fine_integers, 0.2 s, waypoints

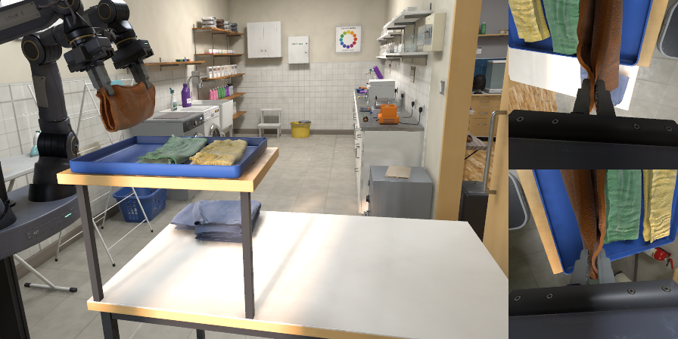R 487 -94 1345, 34 0 -94, 94 0 34, 10. L 486 101 1346, 34 0 -94, -94 0 -34, 8. Base. Camera 1109 -993 1415, -25 93 -27, 97 25 -3
48680,-9441,134507,20305,20343,3599,1041,48640,10084,134622,-20284,20331,-3536,783,0,0,0

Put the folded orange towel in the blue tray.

48687,-9412,134511,20267,20373,3580,827,48648,10116,134620,-20337,20306,-3568,571,-81,-3265,-16
